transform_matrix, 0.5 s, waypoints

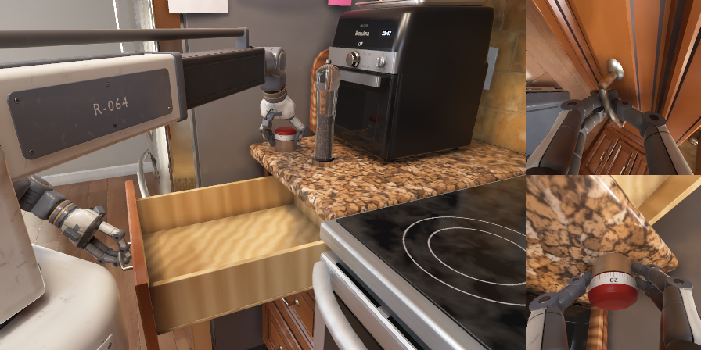R 845 -177 233, 44 0 -90, 0 100 0, 55, tips 0 -38 145, 12 32 147, -12 35 147. L 438 51 56, 21 -78 -60, 16 -58 80, 0, tips 0 1 143, 12 -2 144, -12 -3 145. Camera -44 -498 527, 84 37 -39, 39 -92 -1
right matrix: -0.898 -0.002 0.439 0.845 -0.003 1.000 0.000 -0.177 -0.439 -0.001 -0.898 0.233; gripper: 0.055; thumb: 0.000 -0.038 0.145; index: 0.012 0.032 0.147; middle: -0.012 0.035 0.147
left matrix: 0.966 0.157 0.207 0.438 0.260 -0.576 -0.775 0.051 -0.003 0.803 -0.597 0.056; gripper: 0.000; thumb: 0.000 0.001 0.143; index: 0.012 -0.002 0.144; middle: -0.012 -0.003 0.145

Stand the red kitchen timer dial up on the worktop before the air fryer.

right matrix: -0.900 -0.002 0.436 0.845 -0.003 1.000 0.000 -0.177 -0.436 -0.001 -0.900 0.231; gripper: 0.085; thumb: 0.000 -0.055 0.145; index: 0.012 0.052 0.147; middle: -0.012 0.052 0.147
left matrix: 0.967 0.154 0.204 0.439 0.256 -0.573 -0.778 0.049 -0.003 0.805 -0.594 0.055; thumb: 0.000 -0.021 0.129; index: 0.012 0.010 0.139; middle: -0.012 0.013 0.136
